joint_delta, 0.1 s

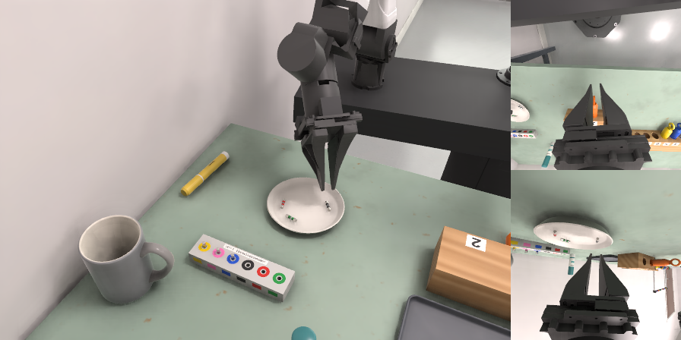R joints -15 -1 151 -12 58 -30, 384 -314 44, 69 36 -63, -45 89 1, 14. L joints 51 31 80 68 90 52, 272 -19 110, 0 -1 -100, -1 100 -1, 14. Camera 862 -247 489, -70 -28 -66, -35 94 -3

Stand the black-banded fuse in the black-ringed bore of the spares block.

R500505500495500500500
